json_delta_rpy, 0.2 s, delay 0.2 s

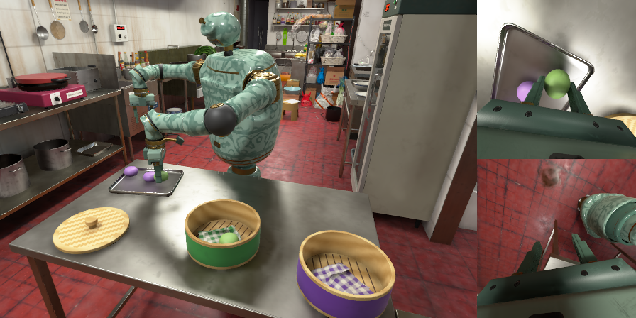R 386 -302 144, 0 0 -100, -96 26 0, 60. L 475 124 48, 0 0 -100, 46 89 0, 44. Base. Camera 762 1062 554, -51 -75 -42, -83 56 1

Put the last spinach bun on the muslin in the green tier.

{"left": {"position": {"x": -0.6, "y": 41.7, "z": 10.2}, "rotation": {"roll": 0.0, "pitch": -0.1, "yaw": -0.5}, "grip": 0.39}}
